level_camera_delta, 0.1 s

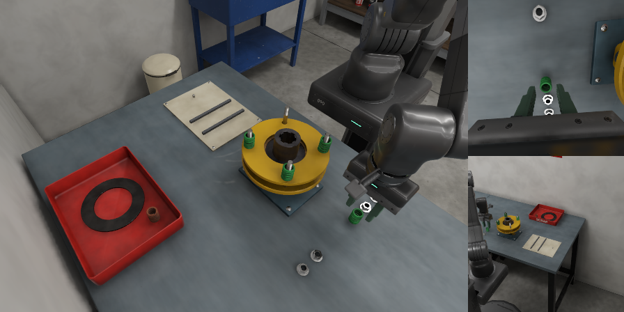R 258 528 302, 0 100 0, -64 0 77, 36. Base. Camera 581, -1 77 64, 100 1 0

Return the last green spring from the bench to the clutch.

R500525500 B500500500
